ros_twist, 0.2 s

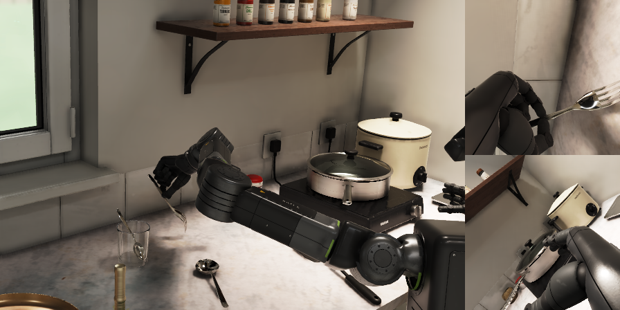R 460 -28 173, 37 93 3, 91 -37 18, 96, tips 15 -12 123, 21 106 124, 4 106 125, -13 107 122, -28 104 102. L 499 698 119, -21 57 -79, -93 -36 -1, 0, tips 17 -35 107, 19 -52 107, 7 -45 63, -10 -43 57, -22 -42 52. Camera -1113 520 740, 96 0 -29, 2 -100 6

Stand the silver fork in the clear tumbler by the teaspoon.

right_twist: {linear: {x: -0.002, y: 0.001, z: 0.001}, angular: {x: 0.00, y: 0.00, z: 0.00}}
right_gripper: {position: 0.096}
right_thumb: {thumb_x: 0.000, thumb_y: 0.000, thumb_z: 0.000}
right_index: {index_x: 0.000, index_y: 0.000, index_z: 0.000}
right_middle: {middle_x: 0.000, middle_y: 0.000, middle_z: 0.000}
right_ring: {ring_x: 0.000, ring_y: 0.000, ring_z: 0.000}
right_little: {little_x: 0.000, little_y: 0.000, little_z: 0.000}
left_twist: {linear: {x: -0.163, y: 0.069, z: 0.142}, angular: {x: 0.32, y: 0.11, z: 0.57}}
left_gripper: {position: 0.000}
left_thumb: {thumb_x: 0.004, thumb_y: -0.005, thumb_z: -0.002}
left_index: {index_x: 0.000, index_y: 0.000, index_z: 0.000}
left_middle: {middle_x: 0.000, middle_y: 0.000, middle_z: 0.000}
left_ring: {ring_x: 0.000, ring_y: 0.000, ring_z: 0.000}
left_little: {little_x: -0.002, little_y: 0.000, little_z: -0.005}
